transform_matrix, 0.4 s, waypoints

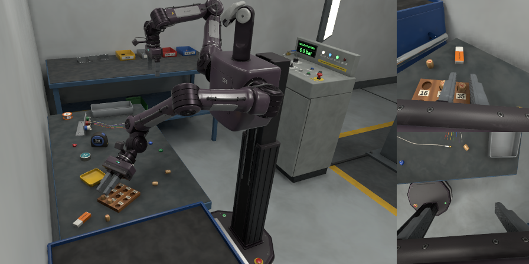R 283 -432 276, 0 0 -100, 0 -100 0, 110. L 656 130 48, 73 51 -46, 57 -82 -1, 23. Base. Camera 757 1051 775, -39 -78 -48, -90 43 5
right matrix: 1.000 0.001 -0.002 0.283 0.001 -1.000 0.002 -0.432 -0.002 -0.002 -1.000 0.276; gripper: 0.110
left matrix: 0.383 0.568 0.728 0.656 0.254 -0.823 0.508 0.130 0.888 -0.010 -0.460 0.048; gripper: 0.023
base: 0.000 0.000 0.000

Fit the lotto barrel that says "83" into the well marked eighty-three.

right matrix: 1.000 0.001 -0.001 0.283 0.001 -1.000 0.001 -0.432 -0.001 -0.001 -1.000 0.276
left matrix: 0.694 0.485 0.532 0.599 0.269 -0.860 0.434 0.113 0.668 -0.158 -0.727 0.073; gripper: 0.034
